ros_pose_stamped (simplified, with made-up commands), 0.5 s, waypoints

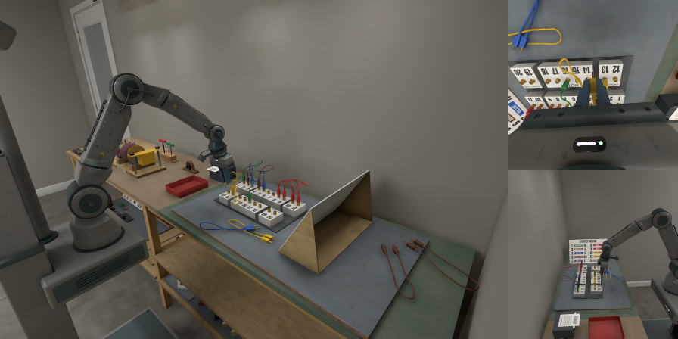R 569 -110 156, 16 -5 -99, 1 100 -5, 12. Base. Camera -138 -966 629, 67 65 -36, 68 -73 -4
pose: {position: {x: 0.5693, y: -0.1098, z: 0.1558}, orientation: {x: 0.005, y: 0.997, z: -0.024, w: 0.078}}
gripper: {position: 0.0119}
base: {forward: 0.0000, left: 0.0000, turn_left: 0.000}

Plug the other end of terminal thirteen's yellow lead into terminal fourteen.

pose: {position: {x: 0.5983, y: -0.1273, z: 0.1618}, orientation: {x: 0.025, y: 0.965, z: -0.016, w: 0.260}}
gripper: {position: 0.0000}
